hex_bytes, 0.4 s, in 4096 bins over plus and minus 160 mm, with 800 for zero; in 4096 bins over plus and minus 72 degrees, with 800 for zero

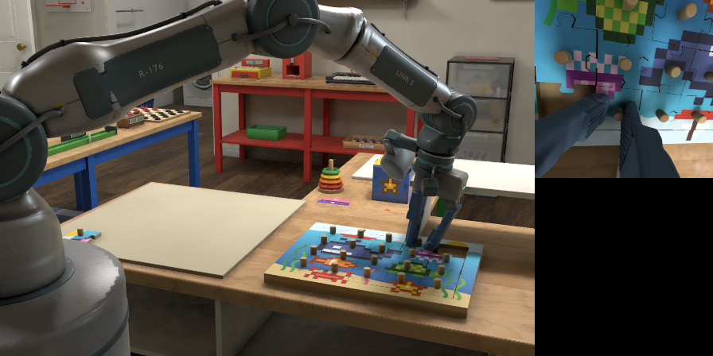R 272 430 1099, -14 99 9, -83 -17 54, 20. Base. Camera 461, 0 27 96, 100 0 0

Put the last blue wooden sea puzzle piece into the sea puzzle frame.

80B84A71B7FE8057F3C7F800800800
